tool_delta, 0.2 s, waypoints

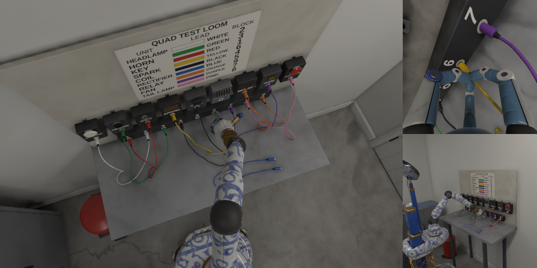R 68 1159 460, -25 67 70, 23 74 -63, 0, tips 0 -6 130, 8 4 133, -8 4 133. Base. Camera 1225, 0 95 32, 100 0 0

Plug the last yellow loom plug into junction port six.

R499494507500500500513t500514488i476487475m524486476 B500500500
